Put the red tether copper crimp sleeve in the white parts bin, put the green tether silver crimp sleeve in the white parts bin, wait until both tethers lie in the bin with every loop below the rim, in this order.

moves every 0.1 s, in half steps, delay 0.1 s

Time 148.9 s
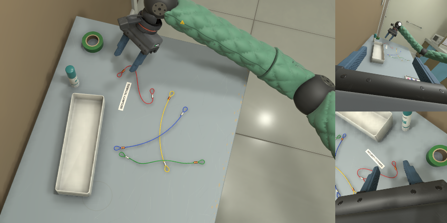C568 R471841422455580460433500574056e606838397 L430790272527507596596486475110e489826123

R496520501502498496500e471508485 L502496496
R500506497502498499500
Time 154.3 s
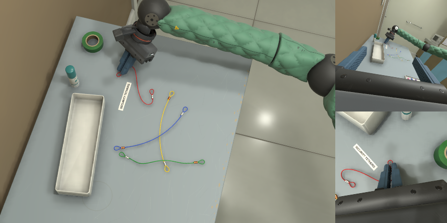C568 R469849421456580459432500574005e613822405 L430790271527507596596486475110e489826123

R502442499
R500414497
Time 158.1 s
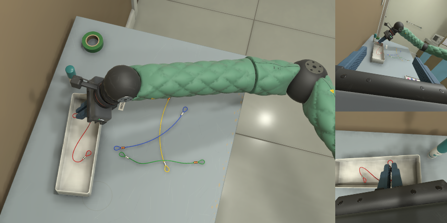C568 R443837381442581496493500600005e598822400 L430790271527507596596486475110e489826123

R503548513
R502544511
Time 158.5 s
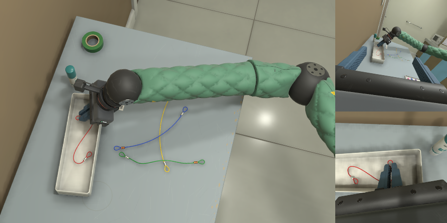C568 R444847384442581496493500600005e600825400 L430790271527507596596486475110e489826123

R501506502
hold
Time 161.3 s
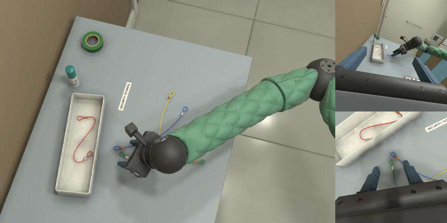C568 R475843356450582527546499589056e610825403 L430790271527507596596486475110e489826123

hold
Re490496498
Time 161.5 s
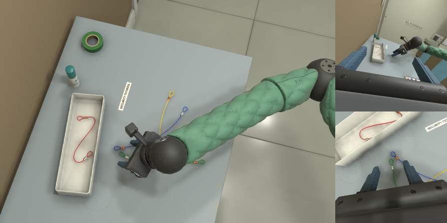C568 R475843356450582527546499589056e610825403 L430790271527507596596486475110e489826123

Re491482502
Re492470507
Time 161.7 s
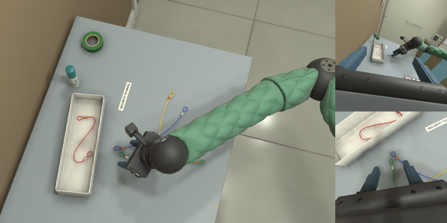C568 R475843356450582527546499589056e610822404 L430790271527507596596486475110e489826123

Re492468507
Re492466507
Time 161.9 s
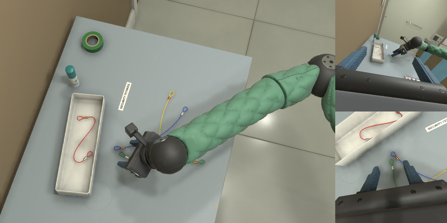C568 R475843356450582527546499589056e610819405 L430790271527507596596486475110e489826123

Re491468505
hold
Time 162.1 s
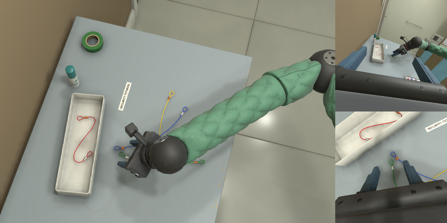C568 R475843356450582527546499589056e610814406 L430790271527507596596486475110e489826123

hold
hold
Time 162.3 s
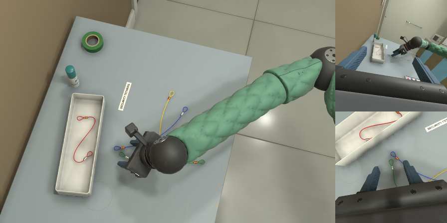C568 R475843356450582527546499589056e610814406 L430790271527507596596486475110e489826123

R499500498500500500464
R497506500
R494516500497498500500
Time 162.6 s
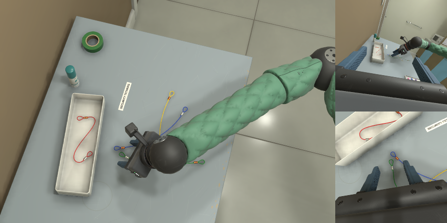C568 R475844357450583527546499589055e610814406 L430790271527507596596486475110e489826123

R494522500
R497522500
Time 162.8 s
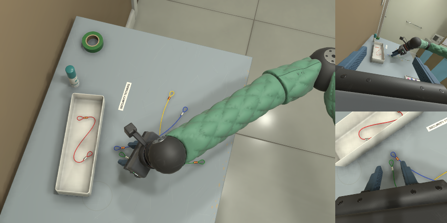C568 R474846357450583525546500589023e610815406 L430790271527507596596486475110e489826123

R499518498e492506497
R502512499
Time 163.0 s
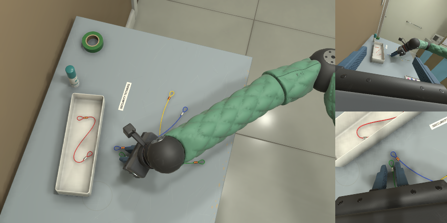C568 R474848357450583525546500589020e611815406 L430790271527507596596486475110e489826123

R502506499
hold
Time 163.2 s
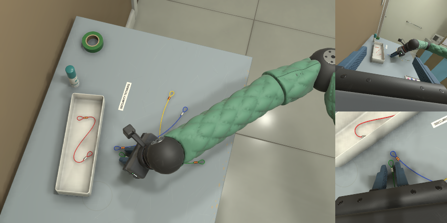C568 R474850357450583525546500589020e611815406 L430790271527507596596486475110e489826123

hold
R500498497500498500480
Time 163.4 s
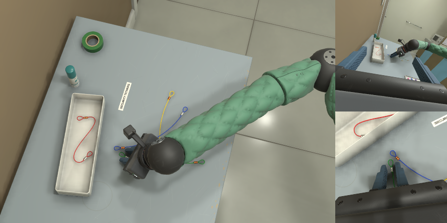C568 R474850357450583525546500589020e611815406 L430790271527507596596486475110e489826123

hold
R502498499500500500500
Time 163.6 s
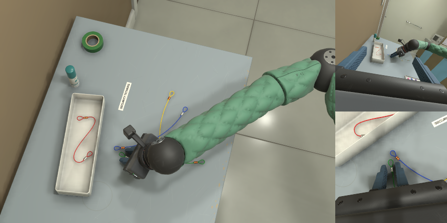C568 R474850357450583525545500589020e611815406 L430790271527507596596486475110e489826123

hold
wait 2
R500498497
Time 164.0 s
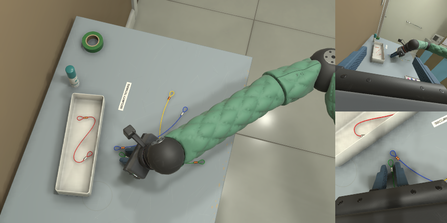C568 R474850357450583525545500589011e611815406 L430790271527507596596486475110e489826123

hold
R500488497
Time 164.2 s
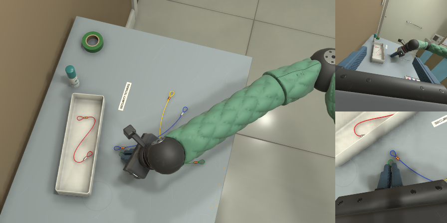C568 R474850357450583525545500589006e611815406 L430790271527507596596486475110e489826123

R502472499
R502442499
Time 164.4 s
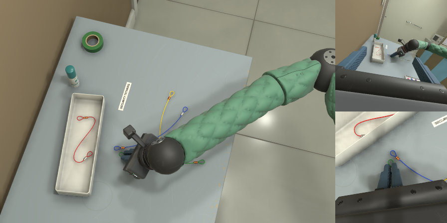C568 R474849357450583525545500589005e610815406 L430790271527507596596486475110e489826123

R502414499
R502396496
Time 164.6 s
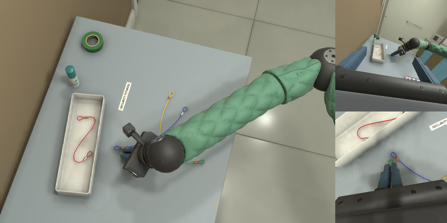C568 R474843357450583525545500589005e610812406 L430790271527507596596486475110e489826123

R502390496
R500392497e472470498
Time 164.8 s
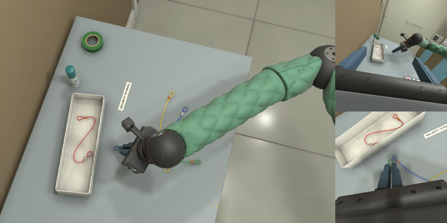C568 R474832357450583525545500589005e608809406 L430789271527507596596486475110e489826123

R502392499e466466495
R502404499e468474493
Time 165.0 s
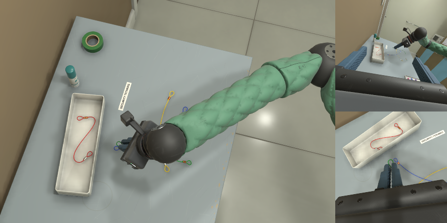C568 R474818357450583525545500589005e606805406 L430790271527507596596486475110e489826123

R500430497e473484494
R500456497
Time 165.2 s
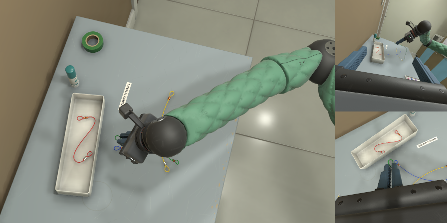C568 R474812357450583525545500589005e604803406 L430790271527507596596486475110e489826123

R502478499
hold
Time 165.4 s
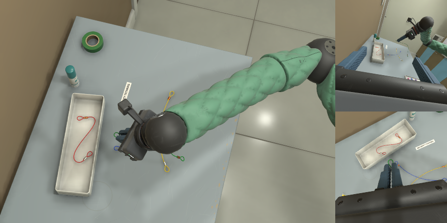C568 R474809357450583525545500589005e604802406 L430790271527507596596486475110e489826123

hold
hold
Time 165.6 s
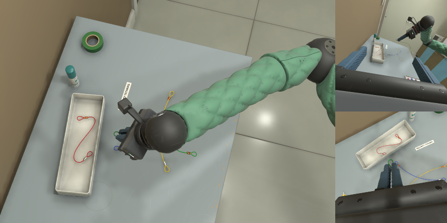C568 R474809357450583525545500589005e604802406 L430790271527507596596486475110e489826123

hold
hold
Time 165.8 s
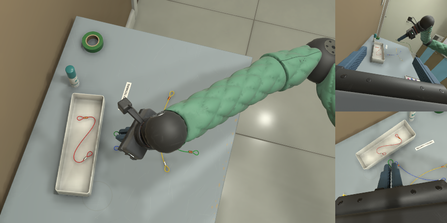C568 R474809357450583525545500589005e604802406 L430790271527507596596486475110e489826123

hold
hold
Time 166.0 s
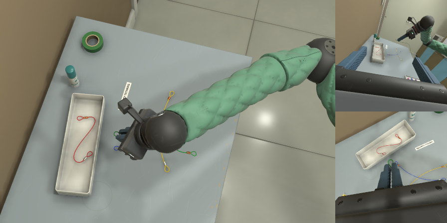C568 R474809357450583525545500589005e604802406 L430790271527507596596486475110e489826123

hold
hold
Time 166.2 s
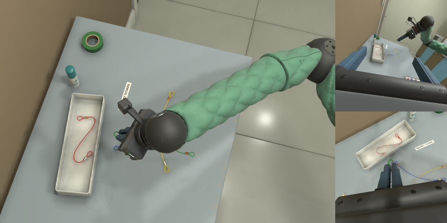C568 R474809357450583525545500589005e604802406 L430790271527507596596486475110e489826123

hold
hold
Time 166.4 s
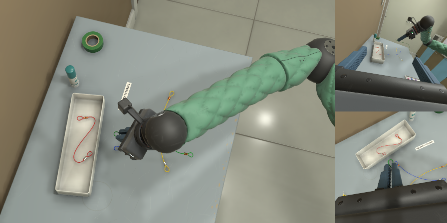C568 R474809357450583525545500589005e604802406 L430790271527507596596486475110e489826123

hold
hold
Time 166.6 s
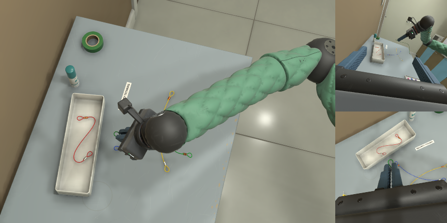C568 R474809357450583525545500589005e604802406 L430790271527507596596486475110e489826123

hold
hold
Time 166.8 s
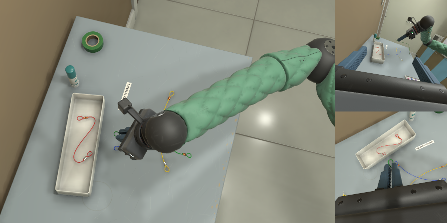C568 R474809357450583525545500589005e604802406 L430790271527507596596486475110e489826123

hold
hold
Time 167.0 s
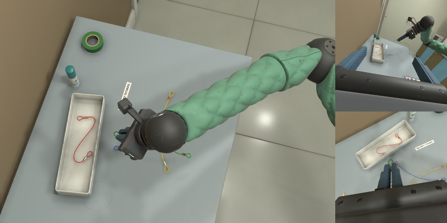C568 R474809357450583525545500589005e604802406 L430790271527507596596486475110e489826123

hold
R496496495500494500500
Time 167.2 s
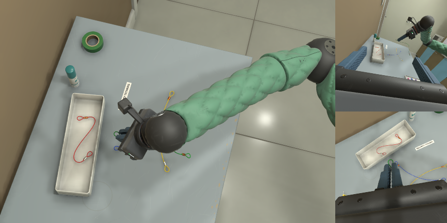C568 R474809357450583525545500589005e604802406 L430790271527507596596486475110e489826123

R489494494500486500500
R481496493500476500500
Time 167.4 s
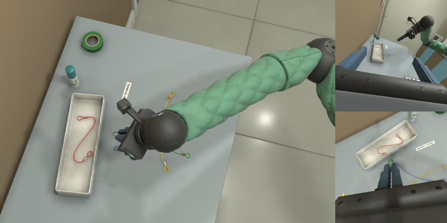C568 R472809357449583522539500592005e603802406 L430790271527507596596486475110e489826123

R475496493500468503500
R474496491500464503500
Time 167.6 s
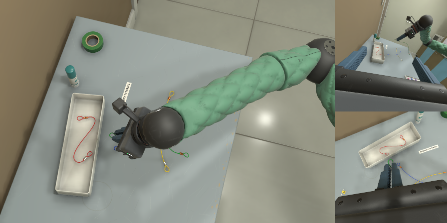C568 R470809356447583517531500595005e604803406 L430790271527507596596486475110e489826123

R472496490500464503500
R471496488498464501500
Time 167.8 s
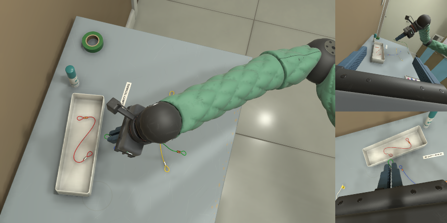C568 R467809355444583510518501598005e603803406 L430790271527507596596486475110e489826123

R472496490500464500500
R472494490501462502500
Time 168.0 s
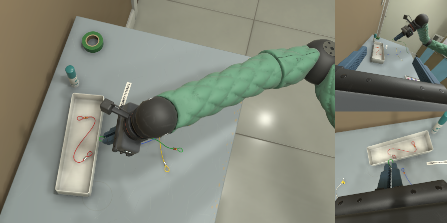C568 R463809354444583501502501600005e602804405 L430790271527507596596486475110e489826123

R472496490500462503500
R472496490498462501500
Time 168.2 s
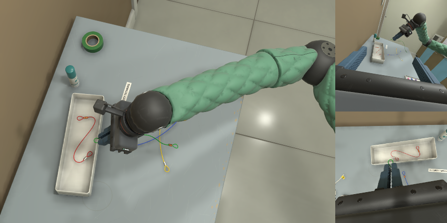C568 R461809354443582495492501600005e601804405 L430790271527507596596486475110e489826123

R472496490498462501500
R474496488501464502500
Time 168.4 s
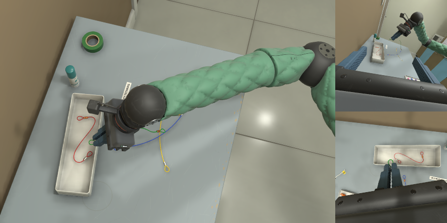C568 R457809353445582485475501597005e599805404 L430790271527507596596486475110e489826123

R475496490501464502500
R475496490498464501500
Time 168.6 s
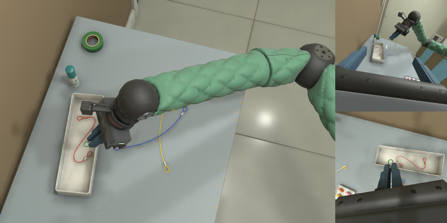C568 R454809352447582478462501593005e597806403 L430790271527507596596486475110e489826123

R475496490498464501500
R477496491500464503500e457506481
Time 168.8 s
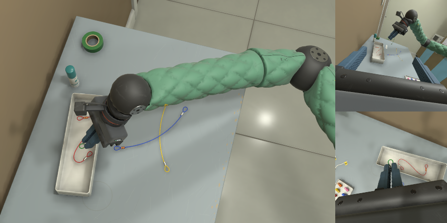C568 R452809351449582472454501589005e594806402 L430790271527507596596486475110e489826123

R475496490501464502500
R477496491501464502500
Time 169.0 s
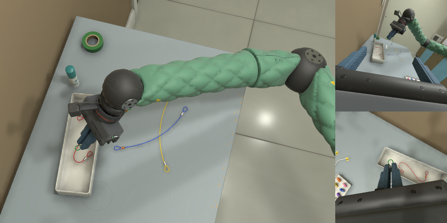C568 R448809351454581465440501580005e591806400 L430790271527507596596486475110e489826123

R477496491500462500500
R478496493498462501500
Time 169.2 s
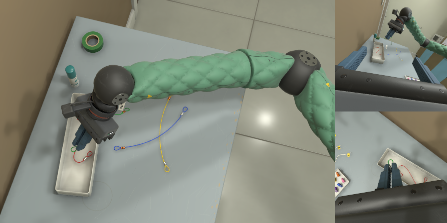C568 R447809350458581460432501573005e586807398 L430790271527507596596486475110e489826123

R482498492500464500500
R486502491501464502500
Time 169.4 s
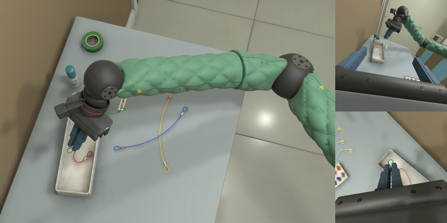C568 R444809350463581454423501563005e582807396 L430790271527507596596486475110e489826123

R489506491501466502500
R488528495500478500500
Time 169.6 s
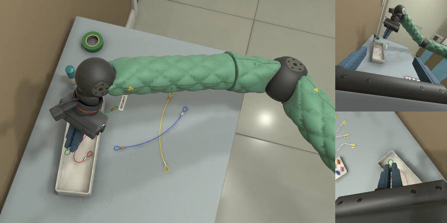C568 R443810349469581450415500553005e579808394 L430790271527507596596486475110e489826123

R483552496500490500500
R488570495
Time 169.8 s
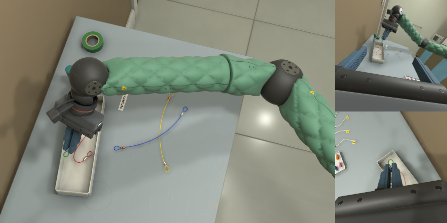C568 R441815349471581449413500549005e577810393 L430790271527507596596486475110e489826123

R496570493
R501562486
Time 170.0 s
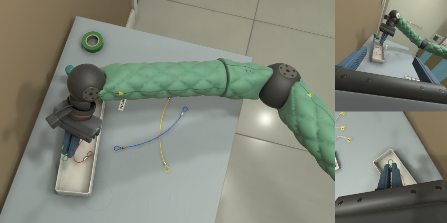C568 R440823348471581449413500549005e578813393 L430790271527507596596486475110e489826123

R501552480 L503496497
R500550476
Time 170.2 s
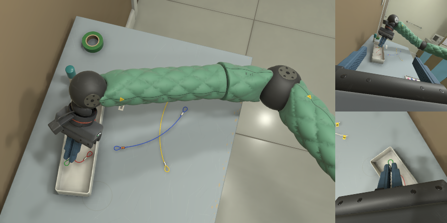C568 R440829346471581449413500549005e578816392 L430790271527507596596486475110e489826123

R499548477
R500550479
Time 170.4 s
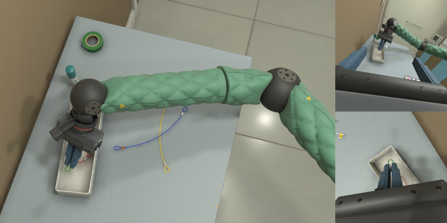C568 R440836344471581449413500549005e578818392 L430790271527507596596486475110e489826123

R500548479
R500548479
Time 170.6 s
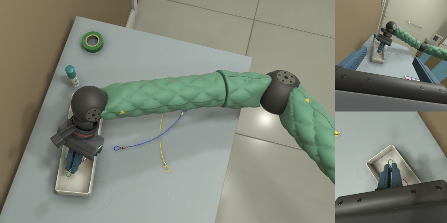C568 R440840342471581449413500549005e579821391 L430790271527507596596486475110e489826123

R500544479
R500534482
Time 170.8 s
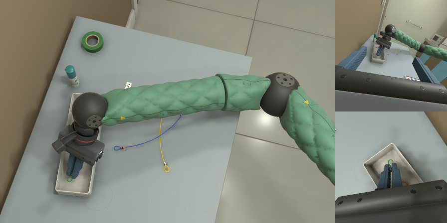C568 R440845340471581449413500549005e579823391 L430790272527507596596486475110e489826123

R501522486500500500515
R502510493500500500514
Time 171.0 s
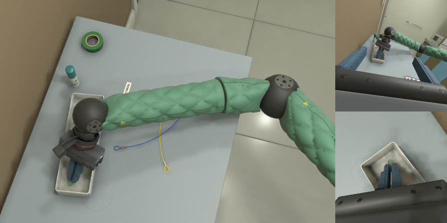C568 R440848339471581449413500549005e579824390 L430790271527507596596486475110e489826123

hold
hold
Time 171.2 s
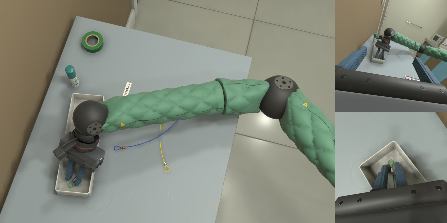C568 R440849339471581449413500549019e579824390 L430790271527507596596486475110e489826123

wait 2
R504482502
R505462506
